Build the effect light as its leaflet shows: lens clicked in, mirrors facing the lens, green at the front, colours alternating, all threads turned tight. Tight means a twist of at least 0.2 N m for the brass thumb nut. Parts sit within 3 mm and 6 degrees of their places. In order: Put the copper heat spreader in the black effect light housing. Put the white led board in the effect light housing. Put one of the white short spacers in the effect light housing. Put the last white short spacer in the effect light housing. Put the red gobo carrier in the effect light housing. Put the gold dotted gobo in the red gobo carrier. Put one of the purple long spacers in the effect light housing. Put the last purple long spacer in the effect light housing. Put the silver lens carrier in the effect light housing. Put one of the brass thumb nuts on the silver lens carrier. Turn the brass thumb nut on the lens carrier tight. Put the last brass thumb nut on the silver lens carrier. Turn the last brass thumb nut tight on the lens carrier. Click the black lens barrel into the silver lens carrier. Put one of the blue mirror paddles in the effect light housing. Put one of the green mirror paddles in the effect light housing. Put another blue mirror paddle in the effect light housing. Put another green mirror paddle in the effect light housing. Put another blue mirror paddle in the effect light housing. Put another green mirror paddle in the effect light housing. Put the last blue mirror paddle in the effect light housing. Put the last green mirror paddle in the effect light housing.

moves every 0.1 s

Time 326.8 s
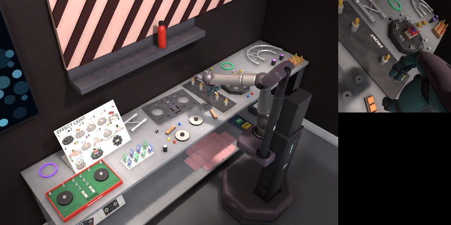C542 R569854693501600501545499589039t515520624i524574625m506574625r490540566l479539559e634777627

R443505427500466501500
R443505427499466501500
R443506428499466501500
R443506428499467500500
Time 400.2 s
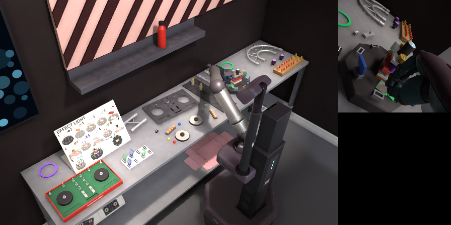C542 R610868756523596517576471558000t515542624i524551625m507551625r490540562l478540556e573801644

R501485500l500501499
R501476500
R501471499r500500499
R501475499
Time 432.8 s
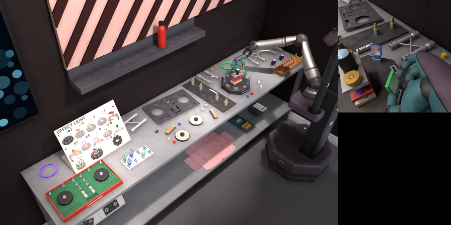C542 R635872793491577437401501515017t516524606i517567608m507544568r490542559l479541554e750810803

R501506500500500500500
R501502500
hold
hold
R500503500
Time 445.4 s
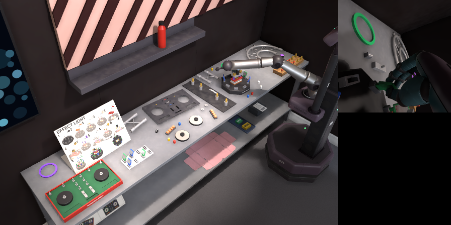C542 R633873792551584517513473595003t515538625i524557626m506556626r490540566l479539560e693821745

R502497500t501513495i498491497m499492496r500500497l501500497
R502492500t501513495l501500497
R501486499t501514495i498491497r500500497l501501497
R501477499r500500497l501500498
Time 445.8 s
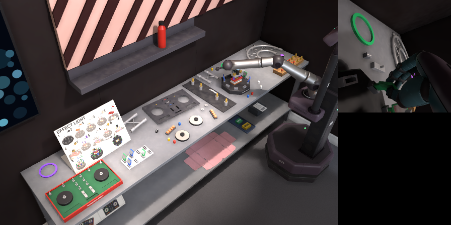C542 R633871792551584517513473595001t515538624i524555626m506555625r490540563l479539556e693820745

R501469499r500500497l500500498
R503455497500498500500m500493497r500500497l500500498
R504443492500495500500
R508434480500490501500r500501497l500501498
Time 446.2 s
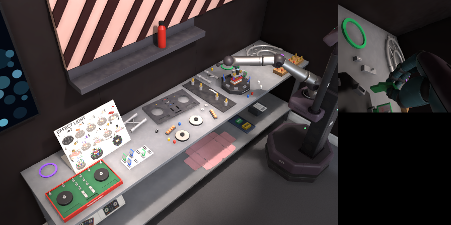C542 R633859791550584518511473596001t515538624i524555626m506555626r490540559l479540554e695817744

R511432467501483500500
R516440450501475500500
R520454437501468500500r499501499l500501499e563433473
R524477427501463500500e570437476
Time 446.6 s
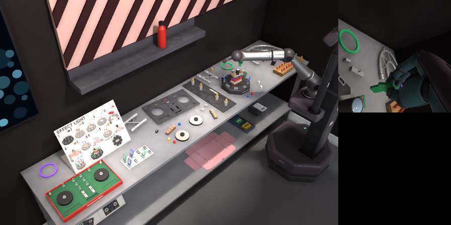C542 R636840779545584530489472595001t515538624i524555626m506555626r490541557l479541552e708799736

R525500425501461500500
R523527430501464500500r500501499l500501499
R520547440500469500500
R516561455500477500500
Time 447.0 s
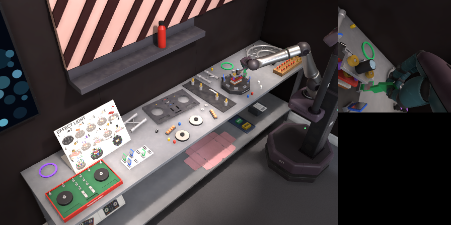C542 R642845757530584546453471583001t515538624i524555626m506555626r490542556l478542551e726786731

R512566469499484500500
R507559483
R504547492
R503530497
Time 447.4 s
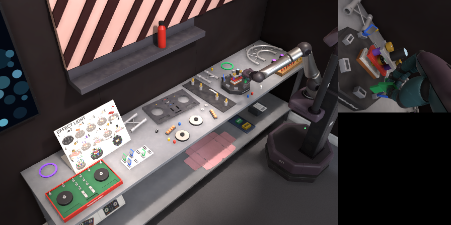C542 R645864750523584549442471576001t515538624i524555626m506555626r490542556l478542551e726786729

R502515499500499500500
hold
hold
hold
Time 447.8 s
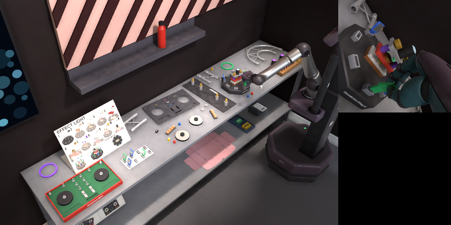C542 R645868750523584550441471576001t515538624i524555626m506555626r490542556l478542551e725787728

hold
R501501500501500501500
R500502501502501502500
R501504503
R501504504
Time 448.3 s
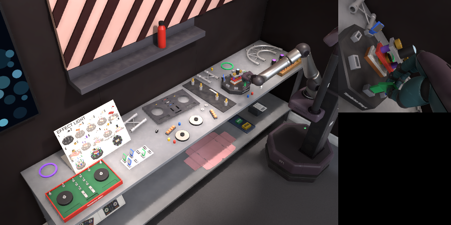C542 R645868750522583551442469576001t515538624i524555626m506555626r490542556l478542551e725787728

R502504505
R502504504
R502505503
R502507501
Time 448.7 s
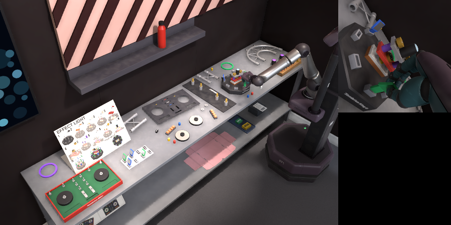C542 R645870751522583551442469576001t515538624i524555626m506555626r490542556l478542551e724787728

R501509500
R501509500
hold
R501503500
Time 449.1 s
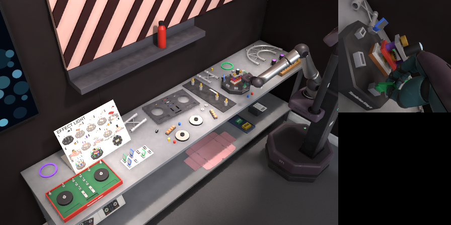C542 R645873751522583551442469576001t515538624i524555626m506555626r490542556l478542551e723788728

hold
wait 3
Rt501507498i499496499m500496499
Rt501500500i500499500m500499500
Rt500498500i500502500m500502500
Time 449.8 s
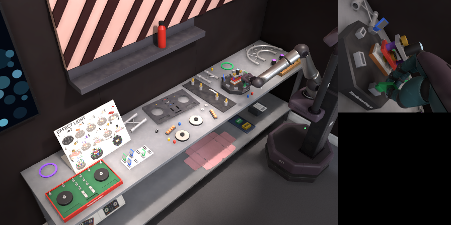C542 R645873751522583551442469576002t515538624i524555626m506555626r490542556l478542551e723788728

R501498500t500496500i500504500m500504500
R503490498t500491499i500513500m500510499r500499502l500499501
R504480497499498500500t500492500i500509499r500497503l501497503
R503468498495492502500t500495500i500505499m500505499r500499506l500498504
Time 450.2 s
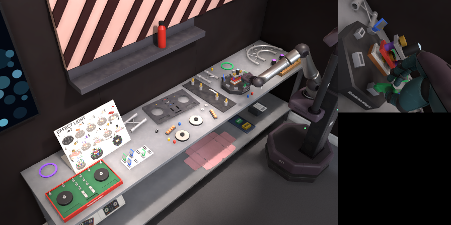C542 R645871751522583551442469576019t514530624i524565626m506563625r490541558l478541552e724787728

R500462502490484504500m500501500r500499504l501498506
R498461506485477505500i500499500r500500503
R496463509481472504500t501501500r500500502l501500504
R495466510478469503500r500500502l500500502
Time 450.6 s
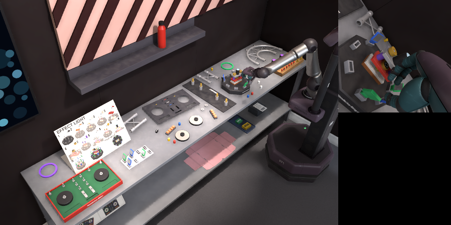C542 R644860751509590542429477566021t515529624i524564625m506564625r490540563l479539558e739780733

R494467510477467502500r500500502
R493469510477467501500r500500502l500500501
R492470511478467499500r500500502
R490472511479468498500
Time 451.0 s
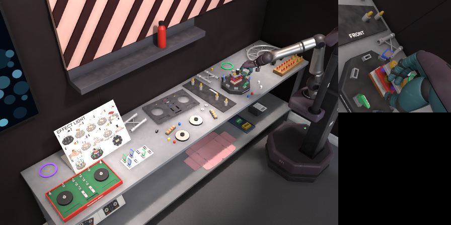C542 R642852754500598520409491542020t515529624i524564625m506564625r490540565l478539559e753776739

R489475512480469497500
R491481509484476498500
hold
hold
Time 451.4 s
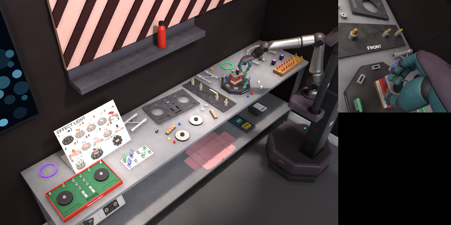C542 R639845756500600502401499516020t515529624i524564625m506564625r490540566l479539560e753776744

hold
hold
hold
hold
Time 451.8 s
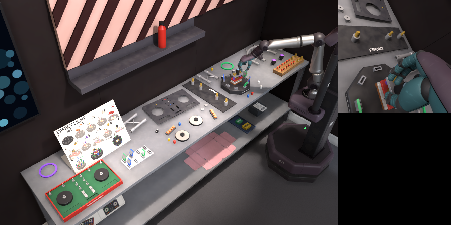C542 R638845756500600500401500514020t515529624i524564625m506564625r490540566l479539560e753776745

B500502500
B500506500
B500511500
R501499499 B500517500
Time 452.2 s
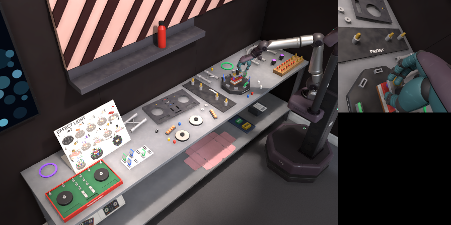C542 R636845754500600500401500514020t515529624i524564625m506564625r490540566l479539560e751776743

B499521500
B499526500
B499530500
B500535500
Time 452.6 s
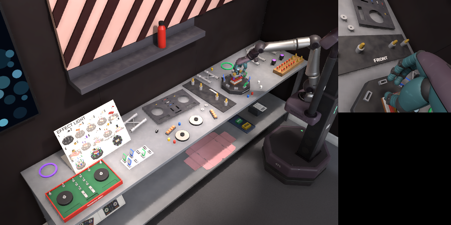C542 R628845746500600500401500514020t515529624i524564625m506564625r490540566l479539560e743776736

B500539499
B499543499
B499547500
B499551500
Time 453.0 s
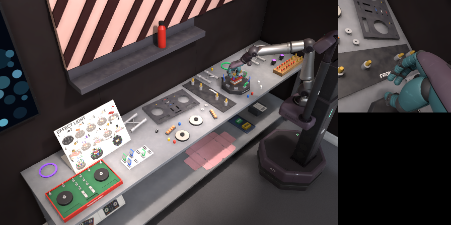C542 R613845734500600500401500514020t515529624i524564625m506564625r490540566l479539560e730776724

B499555500
B499558499
B499561499
B498564500
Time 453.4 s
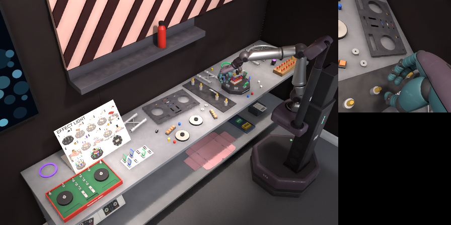C542 R594845717500600500401500515020t515529624i524564625m506564625r490540566l479539560e711776708

B498567500
B499569500
B499571499
B499573499
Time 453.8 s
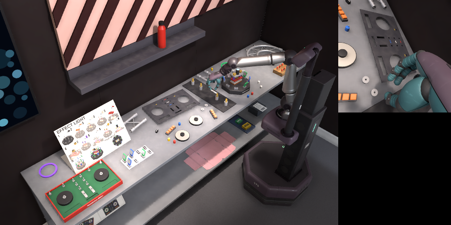C542 R572845698500600500401500515020t515529624i524564625m506564625r490540566l479539560e689776688

B498574499
B498575500
B498576500
B499576500
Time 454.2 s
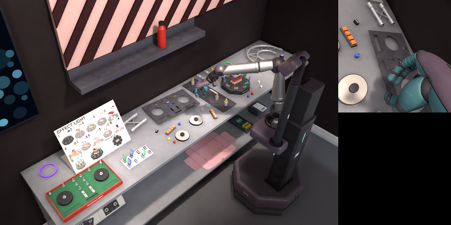C542 R548845676500600500401500515020t515529624i524564625m506564625r490540566l479539560e665776667

B499576499
B499577499
B498576499
B498575500
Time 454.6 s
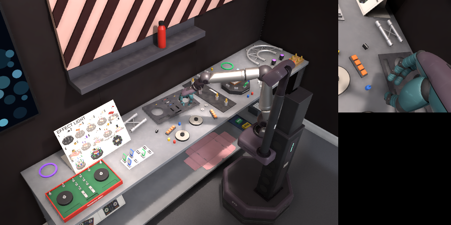C542 R523845655500600500401500515020t515529624i524564625m506564625r490540566l479539560e641776646

B498574500
B499573499
B499571499
B499569500
